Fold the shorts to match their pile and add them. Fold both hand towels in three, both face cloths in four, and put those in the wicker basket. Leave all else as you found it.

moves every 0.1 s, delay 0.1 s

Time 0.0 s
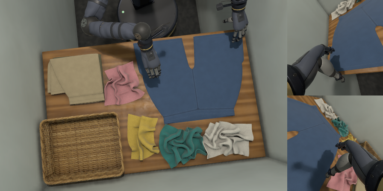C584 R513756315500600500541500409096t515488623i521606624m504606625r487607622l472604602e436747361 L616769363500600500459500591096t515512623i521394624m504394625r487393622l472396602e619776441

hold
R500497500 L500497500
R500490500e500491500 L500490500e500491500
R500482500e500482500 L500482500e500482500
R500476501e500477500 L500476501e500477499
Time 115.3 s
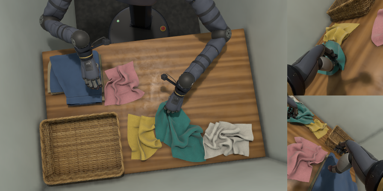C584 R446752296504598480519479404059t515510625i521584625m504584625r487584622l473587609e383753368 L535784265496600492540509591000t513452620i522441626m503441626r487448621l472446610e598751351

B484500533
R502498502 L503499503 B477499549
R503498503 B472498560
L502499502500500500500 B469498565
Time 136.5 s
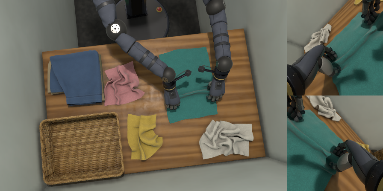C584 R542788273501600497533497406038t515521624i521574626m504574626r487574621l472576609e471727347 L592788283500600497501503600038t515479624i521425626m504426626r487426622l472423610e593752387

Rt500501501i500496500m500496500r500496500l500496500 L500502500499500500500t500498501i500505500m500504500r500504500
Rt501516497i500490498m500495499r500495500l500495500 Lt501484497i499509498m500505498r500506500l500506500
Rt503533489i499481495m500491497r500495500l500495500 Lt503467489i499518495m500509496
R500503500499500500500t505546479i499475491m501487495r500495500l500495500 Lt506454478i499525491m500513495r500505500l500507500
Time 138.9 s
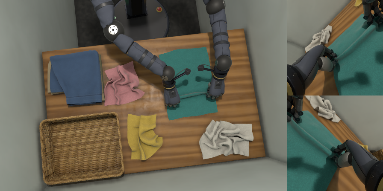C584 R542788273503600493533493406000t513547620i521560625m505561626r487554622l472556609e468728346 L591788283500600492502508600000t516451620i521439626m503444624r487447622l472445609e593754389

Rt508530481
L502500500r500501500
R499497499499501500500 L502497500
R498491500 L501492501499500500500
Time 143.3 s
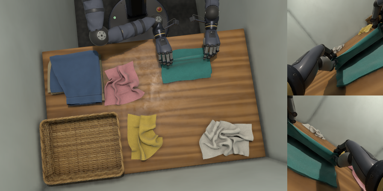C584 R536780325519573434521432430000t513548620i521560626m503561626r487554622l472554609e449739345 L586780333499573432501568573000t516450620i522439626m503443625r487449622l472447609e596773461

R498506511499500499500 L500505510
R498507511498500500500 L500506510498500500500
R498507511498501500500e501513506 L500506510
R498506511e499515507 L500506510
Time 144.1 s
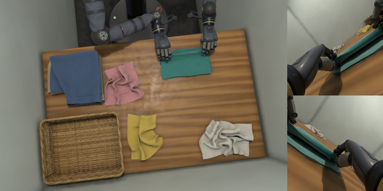C584 R535784333520571432520430432000t513548620i521560626m503561626r487554622l472554609e449748349 L585785340499571429502571571000t516450620i522439626m503443625r487449622l472447609e593772471

R499498502t503481505i500505500m501504499r501508499l500512500e496507504 L501497501t499521504i499497499m501491500r500486500l500486500
R499498501t502483505i500501500m500500499l500507500e496507504 L501496501t499517505i499502499m501497500r500493500l500494500
R499497501t502475504i500509499m501509499r500511500l500509500e497507504 L500496501t499526504i499493499m501489500r501490500l501492500
R500498502t500490501i500503500m500502500r500505500l500503500e497508505 L500498502t499511502i500496500m500496500r500496500l500496500
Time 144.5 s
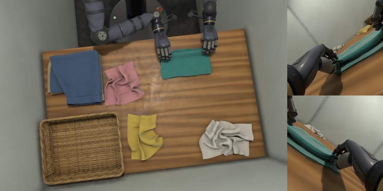C584 R534784333520571432520430432015t515533624i521563626m504563625r488561621l472564609e448751351 L585784341499571430501570571013t515466624i521438625m504438625r487438621l472436609e593772471

R500498502t500490500i500508500m500509500r500510500l500509500e497507505 L500498502t500511500i500490500m500490500r500490500l501491500
R500498502t500497499m500505500e497507505 L500498501t500504500m500495500l500492500
R500498502e498507505 L499498501
R500497501t500499500e498507504 L500498502
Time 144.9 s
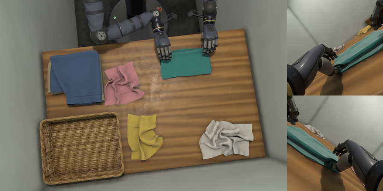C584 R534783334520571432520430432034t515522624i521571626m504571625r488572621l472573609e446754352 L585783342499571429501571571035t515478625i521429625m504429625r487429622l473428610e593771472

R500499503e498508505 L500498504
R499499506501500500500e498509506 L499499505501500500500
R499499509502500501500e498509507 L498499508502500500500
R498499511503500501500e499510508 L498499511503500500500
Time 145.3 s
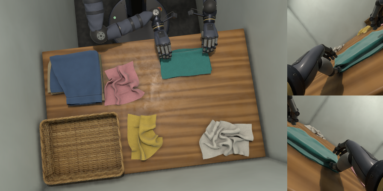C584 R534782336520572433520430431035t515521624i521571626m504572625r488573621l472574609e445757355 L585783343499572430501570572036t515479625i521428625m504429625r487428622l473426610e593771473

R499498512503500501500e499509508 L498498512504500500500
R499497511504500501500e499509508 L499497511504500500500
R499495509506500502500e499509508 L499495509507500500500
R499492506510500503500e501506505 L499491506510500500500
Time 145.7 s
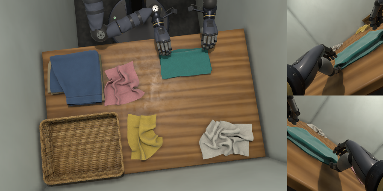C584 R534782341518576437521435427035t515521624i521571626m504572625r488573621l472574609e444761358 L585782349499576435501565576036t515479625i521428625m504429625r487428622l473426610e593768477

R500485503512500504500e504499499 L500484503513500499500
R500479501514500504500e507493495 L500479501515500500500
R501475500514500504500e510491493 L500475500514500500500
R501474500512500503500e511491494 L499475500512500500500
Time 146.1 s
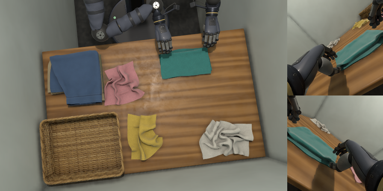C584 R533775342514587453524451416035t515521624i521571626m504572625r488573621l472574609e446761358 L585775350499587451501549587036t515479625i521428625m504428625r487428622l473426610e602764473

R500478500509500503500e510492495 L499479500510500500500
R500485500506500502500 L500484499507500500500
R500492500503500501500 L500492500504500500500
L500497500
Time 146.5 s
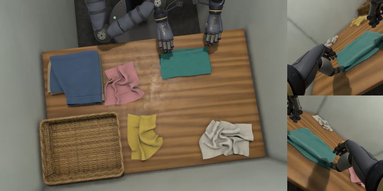C584 R534767343511593464526462411035t515521624i521571626m504572625r488573621l472574609e450758356 L584767351499592462501538592036t515479625i521428625m504428625r487428622l473426610e612757463

hold
hold
R500500497501500500500t500499500i500502500m500501500r500501500l500502500 L500500497501501500500t500501500i500499500m500498500r500499500l500498500
R501500494502500500500t500497500i500504500m500504500r500504500l500504500 L500500494502501499500t500503500i500496500m500496500r500496500l500496500
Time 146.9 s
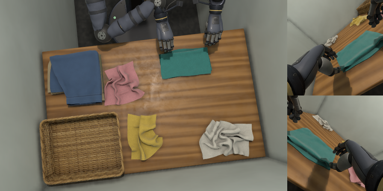C584 R534767343510593464526463411035t515521624i521572626m504572625r488573621l472574609e450758356 L584767351499593463501537593036t515479625i521428625m504428625r487428622l473426610e613757462

R501501490503500501500t500496500i500504500l500504500 L500500490503500499500m500496500l500496500
R501501488504500501500i500503500l500503500 L500501487504500500500t500503500m500497500r500497500l500497500
R501501487505500501500t500496500i500504500m500504500r500504500l500504500 L500501486505500500500t500505500i500496500m500496500r500496500l500496500
R501501487505500501500 L500502486505500500500t500504500i500497500
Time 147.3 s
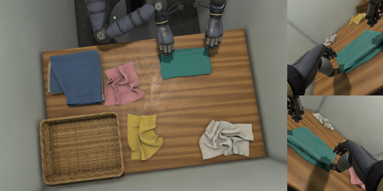C584 R534767339509595469526468409043t515518624i521576626m504576625r488577621l472578609e450757355 L584767346500595468502532595043t515482625i521424625m504424625r487424622l473422610e615756456

R501501487505499502500t500494500i500506500m500506500r500506500l501505500 L500502486505500500500t500506500i500494500m500494500r500494500l500494499
R501502487505499502500t500497500i500503500m500503500r500503500 L500502487505501500500t500503500i500497500m500497500r500497500l500497499
R501503487505500501500t500493500i500506500m500507500r500506500l500507500 L500502487506501500500t500507500i500494500m500494500r500493500l500493500
R501503488506500501500t500497500i500503500m500503500r500503500l500503500 L500503486506500500500t500503500i500497500m500497500r500497500l500497500
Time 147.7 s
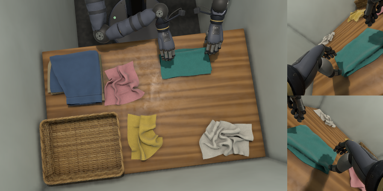C584 R534768333507597477528476407053t515513624i521581626m504581625r488582621l473584609e449756355 L585768341499597476503524597053t515487625i521419625m504419625r487419622l472417609e617755446

R501504487506499502500t500492500i500508500m500508500r500508500l500504500e500494496 L500504486506500500500t500508500i500492500m500492500r500492500l501496500
R501504488506499502500t500497500i500503500m500503500r500503500 L499504487506501500500t500503500i500497500m500497500r500497500l500498500
R501505488506500501500t500492500i500508500m500508500r500508500l500507498 L500505488506501500500t500508500i500492500m500492500r500492500l500492498
R501507489506500501500t500496500i500503500m500503500r500503500l500504499 L500506488506500500500t501504500i500496500m500496500r500496500l500496499
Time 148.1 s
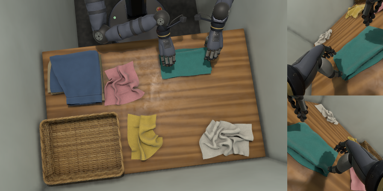C584 R535770328505599486529485405066t515507625i521587626m504588625r488588621l472589609e449755353 L584770335499599485503515599066t514494625i521413625m504413625r487412622l473410609e617756436

R501508489504500501500t500493500i500506500m500506500r500506500l500506498 L500508489505500500500t501506500i500494500m500494500r500494500l500495498
R501509490503500501500i500504500m500504500 L499509491503501499500t500505500i500496500m500496500r500496500l500496498
R501510492503500501500t500496500i500504500m500504500r500504500l500503499 L499510492502501499500m500496500
R501511493503500501500t500496500i500504500m500504500r500504500l500503499 L500510493502500500500t500504500i500497500m500496500r500497500l500497499
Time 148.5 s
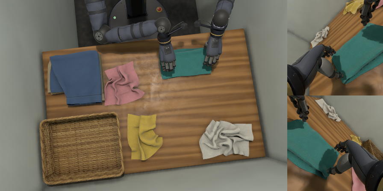C584 R535774324503600492529492405079t515500625i521594626m504594625r488594621l473595607e450754353 L584774331500600492504508600080t515501625i521406626m504406625r487405622l473405607e615757429

R500511493502500501500 L500511493503500500500
R500511494502500501500t500497500i500503500m500503500r500503500l500503499 L500511494503500500500t500503500i500497500m500497500r501497500l500498499
R500512496503500501500 L500512496503501500500
R501511498 L500511497502501500500
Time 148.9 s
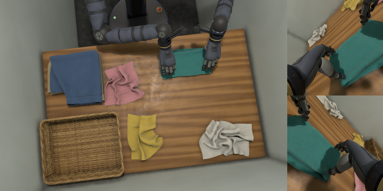C584 R535779321501600496529496405087t515496625i521598626m504597625r488598621l472597606e450755354 L584779328500600496504504600087t515504625i521403626m504402625r487402622l473402606e613758425

R501509499501500500500 L500509499501500500500r500499500
R500508499 L500508500
R499508500 L500508500
R499508500 L500507500
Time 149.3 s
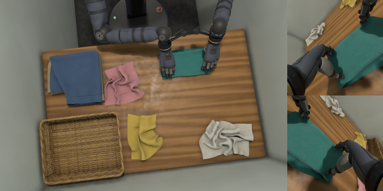C584 R536783321501600498529498404088t515495625i521599626m504598625r488599621l472599605e450756355 L584783328500600498505502600088t515505625i521402626m504402625r488401622l472402605e612759425

R500507500 L499507500
R500507500 L499507500
R500506500 L500506500
R500505500t501500500 L500505500
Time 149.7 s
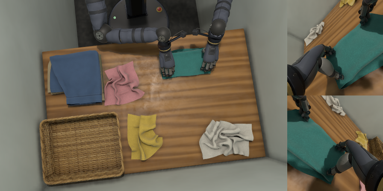C584 R536786321501600498529498404088t514495624i521599626m504598625r488599621l472599605e450758356 L584786328500600498505502600089t515505625i521402626m504401625r488401622l472402605e611760426

Lr500503500l500501501
L500503500501500500500t500493501i500504500m500502500r500506500l500504502
R500502500t501501500i500499499 Lt501487502i500507501m500504500
Lt501484502i500508501m500505500
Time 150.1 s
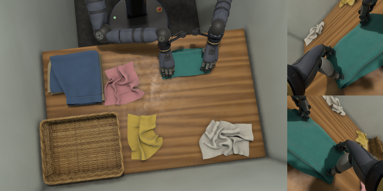C584 R536786321501600498529498404089t514495624i521599626m504598625r488599621l472599605e450758356 L584786328500600497505503600085t515503625i521404626m504402625r488405622l472404606e611760426

Lt501490501i500505501r500503500l500502501
Lt500498500i500501500m500502501l500502501
Lt500503499
Rt502501500 Lt500504499i500498499r500502500l500502501
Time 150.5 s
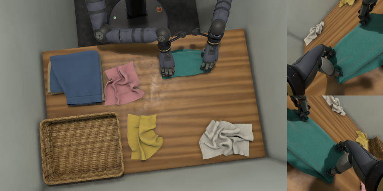C584 R536786321501600498529498404088t514495624i521598625m504598625r488599621l472599605e450758356 L584786328500600498505502600072t515494626i521408626m504406625r488408622l472407608e611760426

Rt501502500i500497500r500498500l500499500 Lt500504499m500499500
Rt501503500i500498501m500498500r500499500 Lt500504500i500498500r499500500l500499500
Rt501505500i500496501m500496500r500496500 Lt500505499i500499500r500497500l500497499
Rt501514502i500491501r500493500l500495503 Li500498500r500496500l500496498
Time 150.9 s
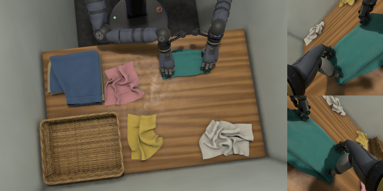C584 R536786321501600498530498404087t515495624i521597625m504598625r488598621l472597606e450758356 L584786328500600497505503600077t515498625i521407626m504405625r488409622l472408608e611760426

Rt501529501i500483501m500493500r500493500l500494503 Lt500497500i500502500m500502500r500502500l500501500
Rt502545495i499475499m500488499r500494500l500494503 Lt501479500i500511500m500507500l500503501
Rt503545491i499476498m500487499r500495500l500495502 Lt502460496i499521499m500512499r500504500
Rt503535488i499476495m500482498r500490500l500491501 Lt503453491i499525498m500515499r500504500l499500500
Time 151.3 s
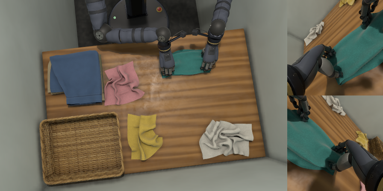C584 R536786321501600498530498405040t516527624i521577626m504588625r488590621l472592608e450758356 L584786328500600497505503600065t515491625i521412626m504409625r488410622l473411609e611760426

Rt502517492i500481495m500483498r500487500l500487501 L501502500500500500500t503462487i499525496m500519498r500509500l499506500
Rt500501499i500491498m500491500r500492500l500492500 Lt502480491i500521495m500520498r500517500l499514500
Rt498488504i500498500m500497501r500494500 Lt500493496i500516496r500520500l500518499
Rt497469506i500514501m500510502r500506500l500506500 Lt499501500i500508498m500507499r500511500l500509500
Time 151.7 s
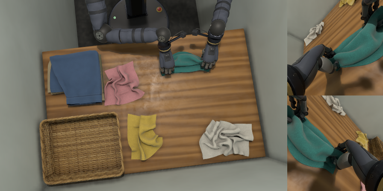C584 R536787321501600498530497404014t517542619i521568624m504573624r488578621l472580610e450758356 L584787328500600497505503600014t518458619i521431624m504428624r488422622l472422610e611760426

Rt498478505i500506501m500501501r500497500l500498500 Lt498510503i500502500m500501500r500503500l500501500
R500502500500500500500t499473502i500514501m500509501r500504500l500503500 L500501500500500500500t497526504i500488501m500489501r500488500l500488500
R500502500t499486500i500505500m500502500r500498500l500498499 Lt497518504i500494501m500496501r500496500l500496499
Rt500487500i500507500m500504500r500501500l500501499 Lt498521502i500489501m500491501r500493500l500493499
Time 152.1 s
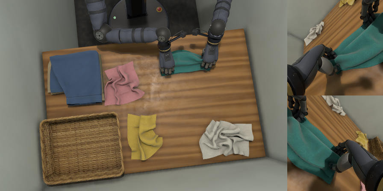C584 R536787321501600497530497405049t515515624i521578625m504579625r488579622l472582610e450758356 L584787328500600497505503600033t516474623i521427625m504425625r488424622l472422610e611760426

R500502500500500500500t500499500i500499500m500498500r500497500l500499500 Lt499512501i500495501m500497501r500500499l500500499
Rt501517499i500493500m500497500r500495500l500496500 L500502500l500499500
Rt502536493i500484498m500492499 Lt500499500i500502500m500502500r500503500l500503500
R500502500499500500500t504549484i500476495m500488497 L500502500499500500500t501483498i500507499m500503499r500505500l500505500
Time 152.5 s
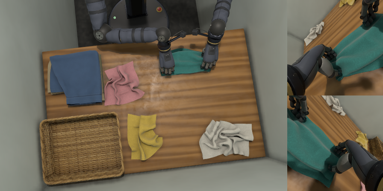C584 R536787321501600497530497405047t515516624i521578625m504578625r488577622l472579609e449758356 L584787328500600497505503600052t514488624i521421626m504421626r488423621l472420609e611760426

Rt504541483i500476494m500486497r500495500l500495500 Lt503465492i500517497m500508498
Rt503523490i499482495m500488498r500492500l500492500 Lt505453483i500524494m500512497
Rt501510497i499486497m500491499r500492500l500491500 Lt505461483i499523493m500513497r500504500l500504500
Rt500506499i499488497m500493499r500493500l500492500 Lt503475488i499519494m500512498r500507500l500506500
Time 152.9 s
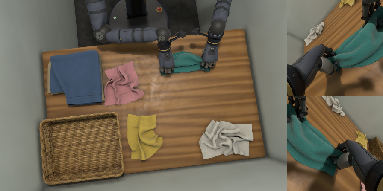C584 R536787321501600496530496405008t517545618i521567624m504569624r488570622l472572609e449758356 L584787328500600496505504600013t517458619i521433624m504429623r488427621l472425609e611761427

R500501500500500500500t500501500i500491498m500494499r500494500l500494500 Li499520494m500511498r500507500l500507500
Rt499498502i500493499m500496500r500495500l500495500 L500501500499500500500r500506500l500506500
R499502500499500500500t500500501m500496500r500496500 Lt502476488i500522493m501511497r500505500l500505500
Rt501511497i500488497m500493499e497499498 Lr500504500
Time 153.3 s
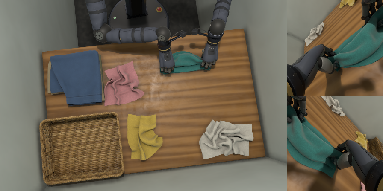C584 R536787321501600496530495405010t516541621i521565625m504566625r488564622l472564609e449758356 L584787328500600495505505600010t517458619i521433624m504433624r487434622l472433609e611761427

Rt502519492i500484495m500491498r500497500l500499500 Lt503474486i499523492m501512496r500504500l500503500
R500502500499500500500t504529484i499478492m501488496l500498500 L500501500499500500500t503472485i498525492m500513496r500504500l501503500
Rt504530483i499478491m501488495r500497500 Lt502472484i498525491
Rt504530482i499477491m501488495r500497499l500498500 L501501500499500500500i499526491r500504499
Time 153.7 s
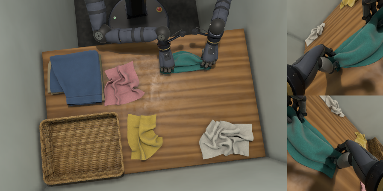C584 R536786321502600494530493405006t517542621i521563625m504564625r488561622l472562609e449758356 L584787328500600494505506600009t518457620i521434625m504434625r487437622l472437609e611761428

R500502500500500499500t504530482i499476490m500487495l500498500 Lt503470483i500527490m501514495r500504499l500502500
Rt504530482r500497499
Rl500498500 Lt503469482r500504500l500502500
R499503499500501501500t505531481i502475490m501487495 Li495527489m500514494l500502500
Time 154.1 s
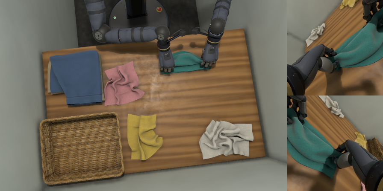C584 R536786321503600493530493405005t515543621i517563625m503563625r487559622l472560609e448758356 L584787328500600493505507600008t520458621i525435626m505435625r487439622l473439609e611761428

Rr500498500
L500502500500500500500
Rm502487495l500499500
Rt506532481i503475490r500498500 L503502500500499500500r501502499
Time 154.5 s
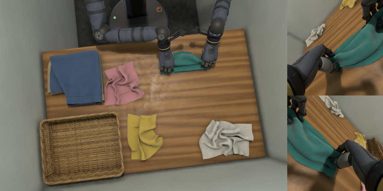C584 R536786321503600493529492405004t515543621i517563625m503562625r487558622l472559609e449758356 L584787328500600493506507600007t516457621i517434625m504436625r487441622l473441609e611761429

hold
Rm501486495r500498500 L502502499t504468481
Ri502474489m501486494r500497499l501499500
hold
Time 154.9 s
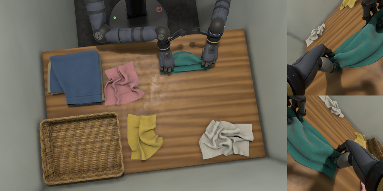C584 R536786321502600493529492405004t516543621i518563625m504562625r487558622l472558609e448758356 L584787328499600493505507600007t516457621i517434625m504436625r488441622l473441609e611761429

Rt505533480m501486494
R499503500
hold
hold
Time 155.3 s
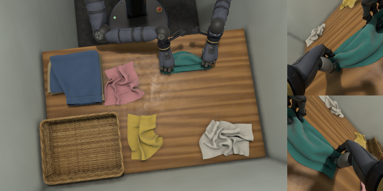C584 R536786321502600493529492405004t516543621i517562625m504562625r487557622l473557609e448758356 L584787328499600493505507600007t516457621i517434625m504436625r488441622l473441609e611761429

R499501499500500500500 L503499500
R499498499 L503497499
R499494499 L503493499i503528489m501514495
R498490499 L503490499
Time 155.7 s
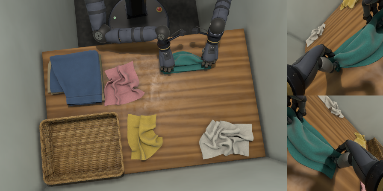C584 R536786321503600493530492405004t516543621i517563625m504562625r487557622l473557609e448758356 L584786328499600493505507600007t516457621i517434626m504436625r488441622l473441609e612761428

R498487499 L503487500l500501500
R498487499 L502486500499500500500r500502500
R498487499499500500500 L502486499t503467481i500528489m500514494
R498487499 L502487499
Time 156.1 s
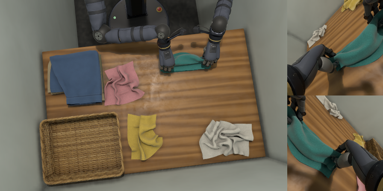C584 R535781321503600493530492405004t516543621i517563625m504562625r487556622l473557609e449757355 L584781328499600492506508600007t518458621i520435626m504437626r488441622l473441609e613759427

R498487498 L502487499499499499500r500503499
R498487498l500499500 L503487500t504467480i505529489m501514494l500501500
R498489499499501500500 L503489500
R498491499 L503492500
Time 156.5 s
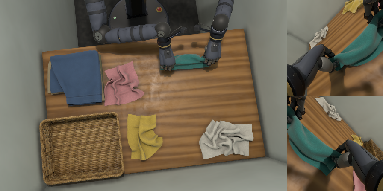C584 R535776321503600492530492405004t516543621i517563625m504562625r487556622l473557609e449755353 L585776328500600492505508600007t519457621i518434626m503438626r487442622l472442609e613758426

L502495499t502466479i500530488m501514494r500503499l500501500
hold
hold
hold
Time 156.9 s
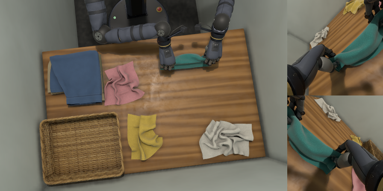C584 R535775320503600492530491405004t516543621i517563625m504562625r487556622l473556609e449754353 L585775327499600492505508600006t520458622i519435626m503439625r487444622l472443609e614757425

Lt502465479
L502498500
Lm502514494r500502500l500501500
hold
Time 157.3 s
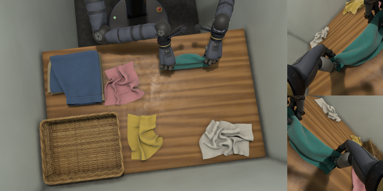C584 R535775320503600492530491405004t516543621i517563625m504562625r487556622l473556609e449754353 L585775327499600492505508600006t520457622i519435626m503439626r487444622l472443609e614757425

Li501531487
L502499500r501502499
hold
Lt501465478
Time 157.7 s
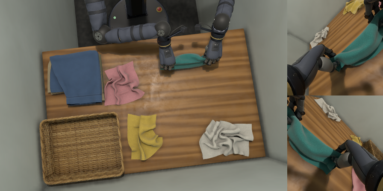C584 R535775320503600492530491405004t516543621i517563625m504562625r487556622l473556609e449754353 L585775328500600492505508600006t521458622i520435627m505439626r487445622l472444609e614757425

hold
hold
hold
hold
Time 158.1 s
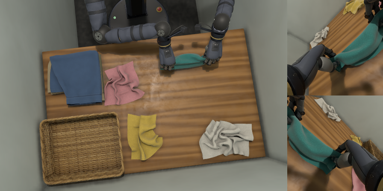C584 R535775320503600492530491405004t516543621i517563625m504562625r487556622l473556609e449754353 L585775328500600492505508600006t521457622i520435627m505439626r488445622l472444609e614757425

hold
R499496498 L502496499
R499493498 L502493498499500500500
R498489497 L502489497
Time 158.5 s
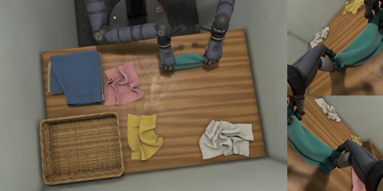C584 R535774320503600491530491405004t516543621i517563625m504562625r487556622l473556609e450754353 L585774327499600492505508600006t521457622i520435627m505439626r488445622l472444609e614757425

R498487496 L502486497
R499486495499500500500e500491494 L502485496
R499486495 L502485496499499500500
R498485495499501500500 L502486496
